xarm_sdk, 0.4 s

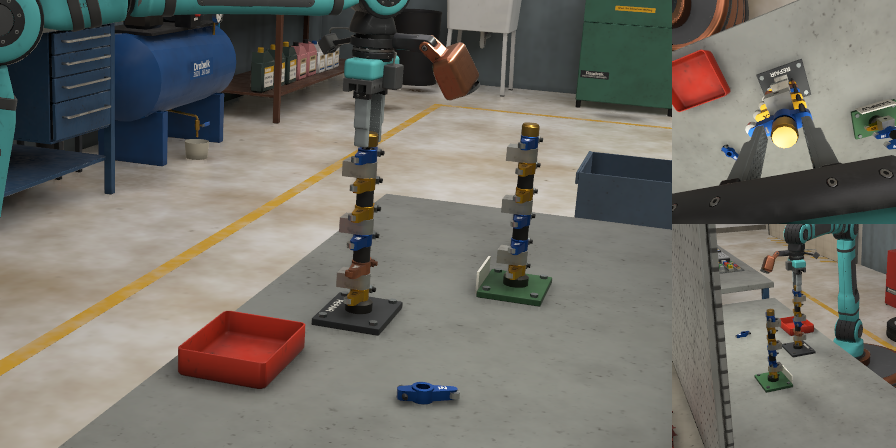R 408 533 293, 0 0 -100, -20 98 0, 41. Camera 1331 -882 615, -55 79 -26, 81 58 5
arm.set_servo_cartesian([408.2, 532.7, 293.1, -179.9, -0.1, -168.4])
arm.set_gripper_position(320)

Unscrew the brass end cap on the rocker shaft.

arm.set_servo_cartesian([408.1, 532.9, 293.8, -180.1, 0.0, -221.9])
